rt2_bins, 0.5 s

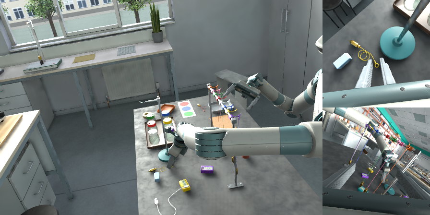R 488 -138 233, 25 97 -7, 90 -20 39, 128. L 764 177 16, 43 -4 -90, -9 -100 0, 24. Base. Camera 219 1144 932, 43 -77 -46, -90 -41 -15

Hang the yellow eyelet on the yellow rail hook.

0 128 128 128 128 128 128 0 128 128 128 128 129 128 232 128 128 128
